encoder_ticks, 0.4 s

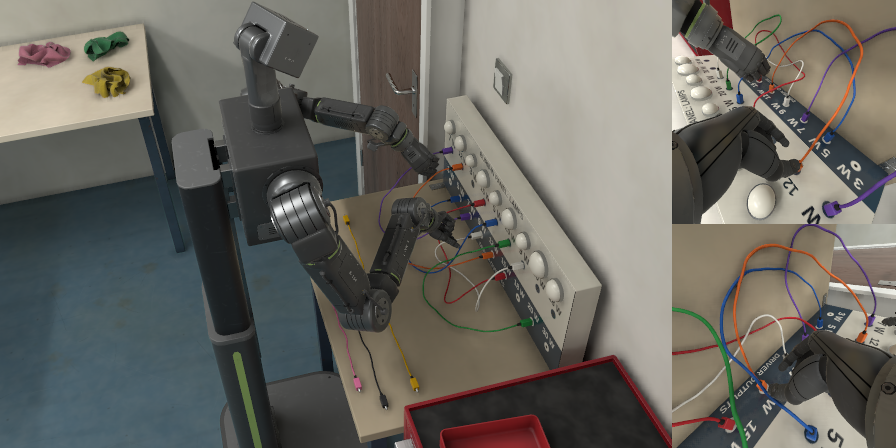R joints 18 8 -52 100 -5 -68 -49, 487 20 109, 69 -38 -62, 15 91 -38, 11, tips 13 22 105, 13 56 105, 5 36 63, -9 34 55, -18 33 51. L joints 19 55 -37 125 32 -61 -51, 492 232 200, 68 39 -62, -18 91 38, 11, tips 13 -23 104, 13 -56 105, 5 -37 63, -8 -33 55, -18 -33 50. Torso joints 845. Base. Camera -55 -1282 1440, 13 73 -67, 97 -23 -6
2253,2140,1460,3186,1995,1277,1487,11,13,22,105,13,56,105,5,36,63,-9,34,55,-18,33,51,2261,2672,1632,3466,2416,1358,1471,11,13,-23,104,13,-56,105,5,-37,63,-8,-33,55,-18,-33,50,845,0,0,2048

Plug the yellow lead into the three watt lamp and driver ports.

2078,2173,1460,3374,1738,1213,1685,12,13,22,105,13,56,105,5,36,63,-9,34,56,-18,33,51,2048,2635,1696,3565,2112,1304,1735,12,13,-22,104,13,-57,105,5,-37,62,-8,-33,55,-18,-33,50,845,0,0,2048
